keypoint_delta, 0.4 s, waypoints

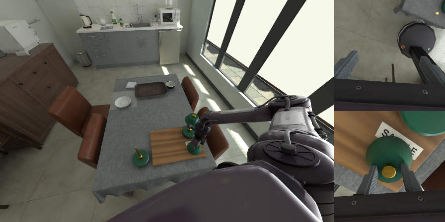R 202 743 336, 0 100 0, 68 0 73, 42. L -477 230 -44, 0 100 0, 90 0 43, 110. Base. Head -26 49. Camera 808, 0 75 66, 100 0 0

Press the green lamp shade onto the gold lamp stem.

R499499500499500501499500501 L500500500 B500500500
